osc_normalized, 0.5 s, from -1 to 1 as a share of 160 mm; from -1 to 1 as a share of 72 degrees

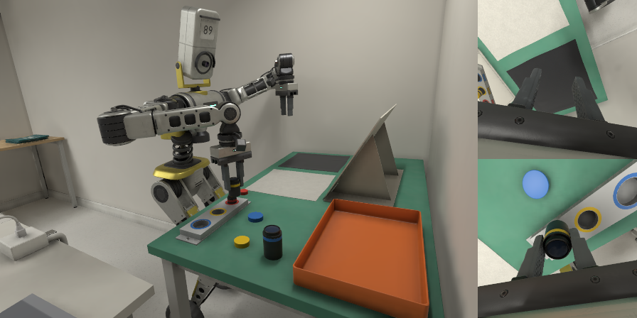R 369 -338 95, 0 1 -100, -51 -86 -1, 35. L 400 140 251, 0 0 -100, -71 71 0, 45. Base. Camera 718 -999 366, -43 87 -25, 90 43 -7

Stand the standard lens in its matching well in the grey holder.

[-0.210, -0.245, -0.140, 0.000, 0.000, 0.000, 1.00, 0.000, 0.000, 0.000, 0.000, 0.000, 0.000, 0.19, 0.000, 0.000, 0.000]
